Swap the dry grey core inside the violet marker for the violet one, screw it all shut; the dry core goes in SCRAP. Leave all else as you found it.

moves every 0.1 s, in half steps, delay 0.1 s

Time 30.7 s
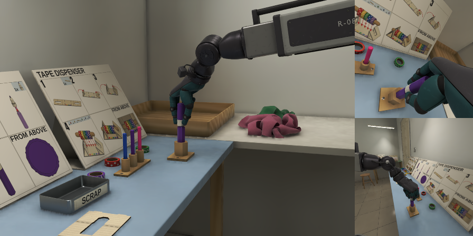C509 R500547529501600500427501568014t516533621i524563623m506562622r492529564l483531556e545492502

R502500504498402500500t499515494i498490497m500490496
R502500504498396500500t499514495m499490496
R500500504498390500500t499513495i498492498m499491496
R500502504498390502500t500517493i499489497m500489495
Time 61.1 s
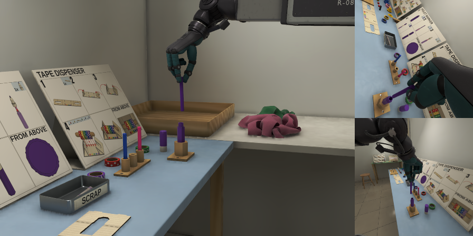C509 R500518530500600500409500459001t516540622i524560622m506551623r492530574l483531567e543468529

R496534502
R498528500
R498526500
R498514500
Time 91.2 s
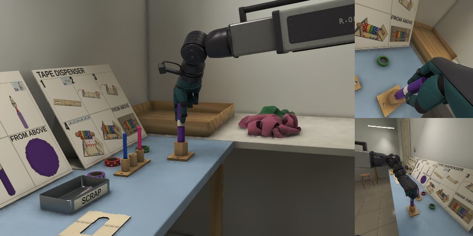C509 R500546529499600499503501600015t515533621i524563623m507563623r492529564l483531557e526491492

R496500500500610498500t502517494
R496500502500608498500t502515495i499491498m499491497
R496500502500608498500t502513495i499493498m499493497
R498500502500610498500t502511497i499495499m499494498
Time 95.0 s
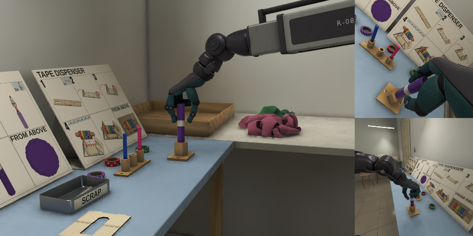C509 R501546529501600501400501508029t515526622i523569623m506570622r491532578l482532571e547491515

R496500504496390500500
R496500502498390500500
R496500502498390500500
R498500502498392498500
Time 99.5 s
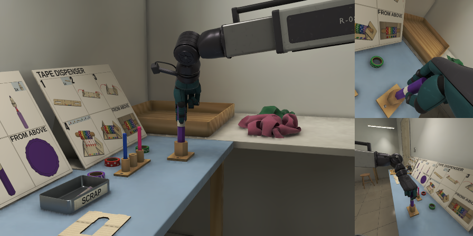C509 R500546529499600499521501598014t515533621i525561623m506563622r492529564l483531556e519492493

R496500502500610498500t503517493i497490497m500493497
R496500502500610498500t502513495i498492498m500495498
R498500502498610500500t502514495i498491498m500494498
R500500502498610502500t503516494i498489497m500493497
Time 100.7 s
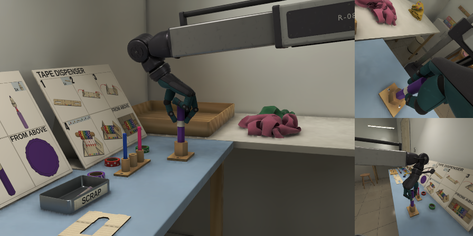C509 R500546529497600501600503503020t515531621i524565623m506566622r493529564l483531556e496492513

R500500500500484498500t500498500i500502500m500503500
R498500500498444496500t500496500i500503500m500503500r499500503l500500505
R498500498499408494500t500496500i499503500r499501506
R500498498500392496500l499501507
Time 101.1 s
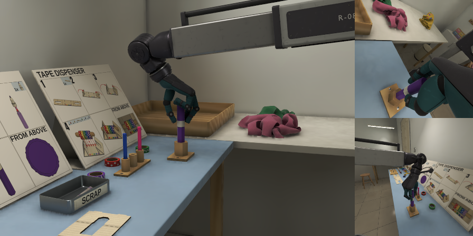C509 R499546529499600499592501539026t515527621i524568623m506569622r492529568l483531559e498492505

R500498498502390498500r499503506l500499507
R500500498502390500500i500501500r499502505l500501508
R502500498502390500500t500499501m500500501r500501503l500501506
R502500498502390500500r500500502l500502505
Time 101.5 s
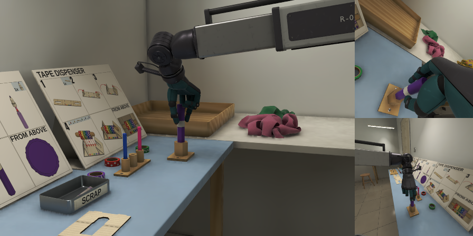C509 R500546529500600499545501589028t515526621i524569623m506570622r491531575l482531567e511492495

R502500500502392502500r500500502l500501502
R502500502502392502500l500501502
R502498500502392502500r500500501
R502500500500394502500r500500501
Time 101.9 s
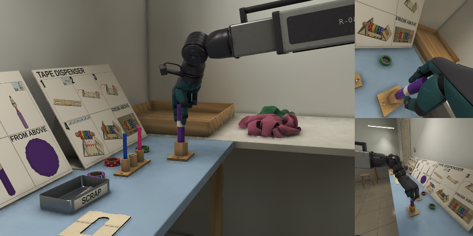C509 R500546529501600499458501591029t514525622i524570623m506570623r492531577l482532570e536491495

R502500502500396502500
R502500504500398502500
R500500504500400502500
R499500506498398502500
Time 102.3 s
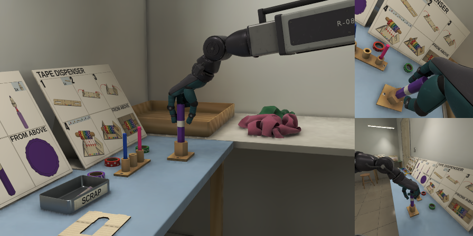C509 R501546529502600500411501546029t514525622i524570623m506570623r492531578l482533570e546491504

R498500504498392500500
R498498504498390502500
R496500504498390502500
R496500504496390500500
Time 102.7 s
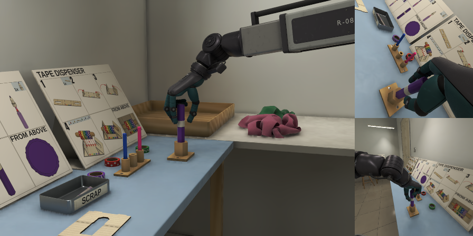C509 R501546529501600501405501470029t514525622i524570623m506570623r492531578l482533570e545491522

R496500502496390498500
R496498502498392498500
R496498502498392498500
R496500500498390498500
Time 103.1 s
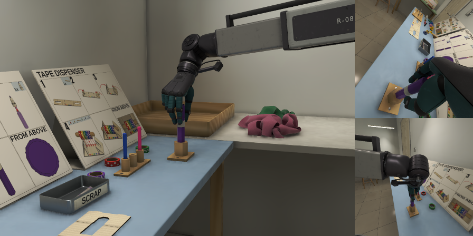C509 R500546530499600502455501411029t514525622i524570623m506570623r492531578l482533570e530492538

R496500500498396498500
R496500500498436496500
R498498500498476496500
hold
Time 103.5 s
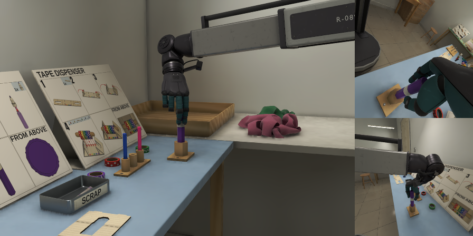C509 R500546530500600501513501401029t514525622i524570623m506570623r492531578l482533570e512492541

hold
Rt501503500i500497500m500497500
Rt501506500i500494500m500494500
Ri500494500m500494500
Rt500505500i500495500m500495500
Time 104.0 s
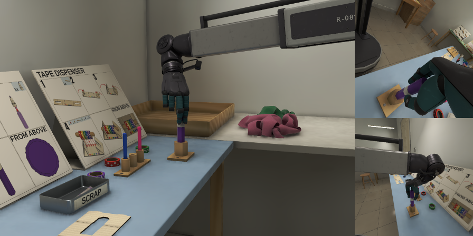C509 R500546530500600500513500401022t515529622i524566623m506566623r492531578l482533570e512492541

Rt500504499m500497499r500500499
Rt501512496i499493499m500493497r500499496l501499498
R498502500500508500500t502517493i499491498m499491496l502499496
R500502500500544500500t501514494i499493498m499492496r500499496
R500500500500584502500t501513495i499492498m500491497r500499496l502499496
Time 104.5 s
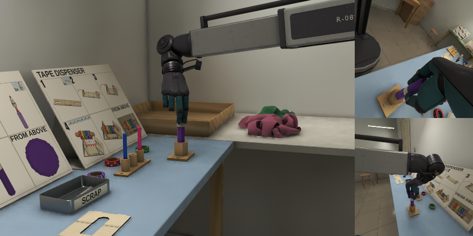C509 R500546530500600501507500400015t515533621i524562623m506563623r492531575l483532567e515492542

R502500500500604502500t501513496r500499496l501499496
R502500500500608502500t502519493i498488497m500488496r500499496l501499496
R502500500500610502500t503523490i497487496m499486494r500499496l501499496
R502500500500612502500t503522491i497488497m499487494r500499496l501500497
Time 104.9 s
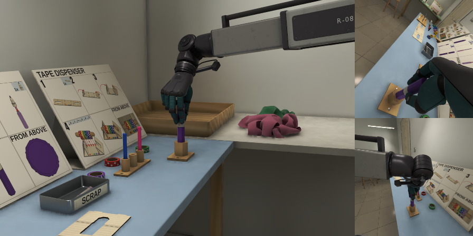C509 R500546530501600500437501422014t515533621i524561623m507563623r492530571l483530562e535492536

R502500500502610502500t503519493i498490497m499489495r500499496l501500497
R500500498502610502500t503516494i499491498m499490496r500499496
R500500498502610502500t502513495i499492498m499492497r500500496l500501498
R500500498502610502500t502510497i499495499m500494498r500500496
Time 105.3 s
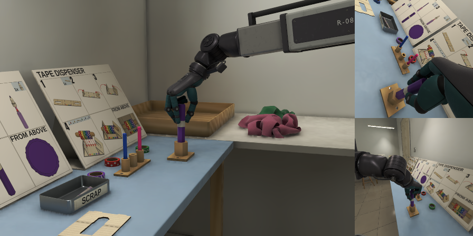C509 R500546529501600499400501492014t515533622i524561623m506563623r492528567l484530558e547491518

R500500498502604502500t501507498i499496499m500495498
R498500498502600502500r499501498l500500502
R496500498502600500500t502516494i498491498m499491496r499501500l500500503
R496498498502604500500t504526489i497486496m499486494
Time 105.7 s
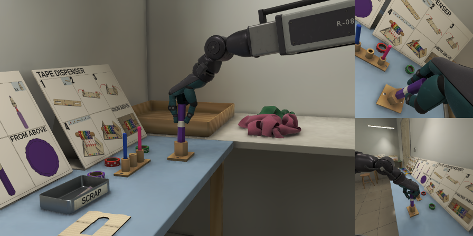C509 R500546529500600498422501563015t515532622i524562623m506563623r492529565l483531557e544491501

R496498498504606500500t504529487i497485495m499484493r500500498l501500501
R496500500504608498500i497484495l501500500
R496500500502610498500l501500499
R496498500500610498500t505528487m500484493
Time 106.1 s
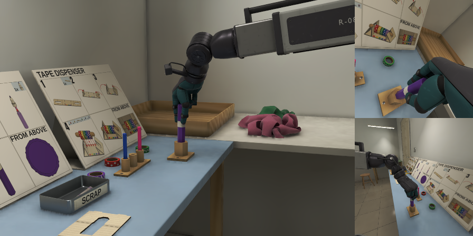C509 R500546529499600499489501599013t513533621i524561623m505563623r492529565l483531558e527492492

R498500500500612498500t508528486m500483492r500500498
R498500502500610498500t510527488i497486496r500500498
R500500500500610498500t511521492i498491498m499485494
R500500500498610498500t514523490i497490497m498482492
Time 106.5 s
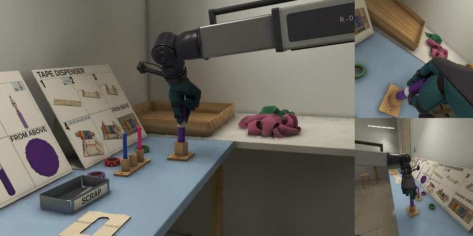C509 R500546529499600500556501583012t509534621i524558622m507564624r492529565l483531557e511492495

R500500500498610502500t516526488i497489497m498481491
R500500498500608504500t518528486i497489496m499479490
R500500498500578504500
R500500496498536502500t518528486i497493498m498477489
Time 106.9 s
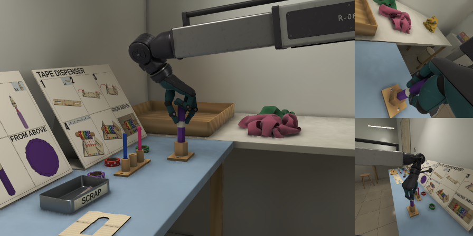C509 R499546530497600502599502510010t510535621i524554621m509566624r492529564l483531557e495492513

Rt512527487i498496499
Rt497521490i498493497m494479492
Rt493515493i498489496
hold
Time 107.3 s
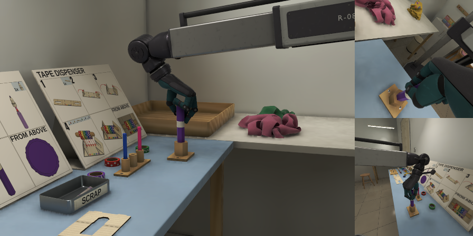C509 R500546530497600501600503501000t526549616i523554621m510561623r492529564l483531557e496492514

Ri498488495m495481492
Rt496514493
Rt494505497i499495498m498488494r499500502l500500502
Rt490487503i501509501m502501497r499501507l500500505
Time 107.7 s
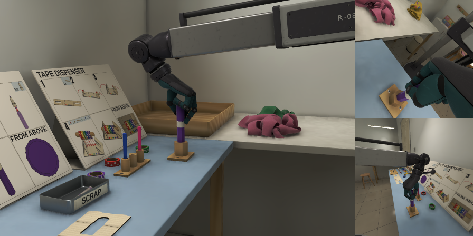C509 R500546530498600501600502501000t526549616i523555621m502560624r492529564l483531557e496492514

Rt489474505i501518502m503512499r499502512l499501512
Rt488471506i501520502m501513499l500501508
Rt486470505m502511500r500502506
Rt493485501i500504500m501504500r500501503l500501502
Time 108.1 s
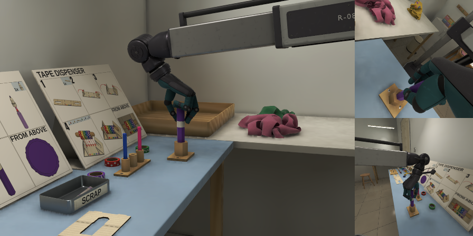C509 R499546529497600501600503501032t517525622i524572623m505573623r491531576l482531566e495492514

Rt499498500l500501504
R500496502500496500500t502501500i500502500m500502500
R500476500500484500500t502499500i500506500m500505500
R500456500500472498500t501494500i500509500m500509500
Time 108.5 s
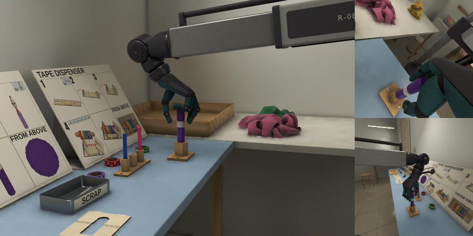C509 R499546529497600501600503502042t514518622i524574623m506575623r491531578l482532569e495492513

R500442500500468498500t501491500i500511500m500510500l500500501
R498438500500466496500t501490500i500510500m500511500
R498436500500466496500i500507500m500507500
R498438500500466496500t500496500
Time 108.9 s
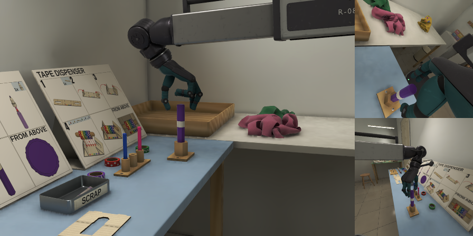C509 R500533529499600500596501527065t515508622i524588623m506588623r491531579l482532570e497479507

R500438500500466498500
R500438500500466498500
R498440500500474500500
R498446500502484500500
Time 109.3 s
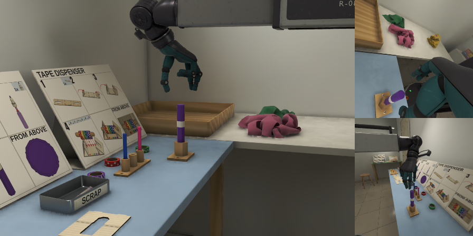C509 R500519529500600500587500550069t515506622i524590623m506590623r491531579l482532570e501468502

R500468502502492500500
hold
hold
R498500500
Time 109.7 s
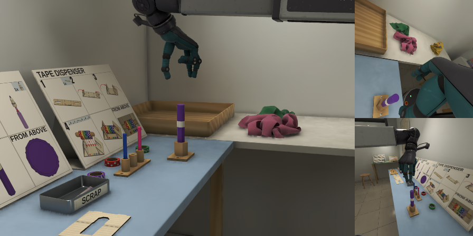C509 R500514529500600500584500555069t515506622i524590623m506590623r491531579l482532570e502465501

R498500500
hold
hold
hold
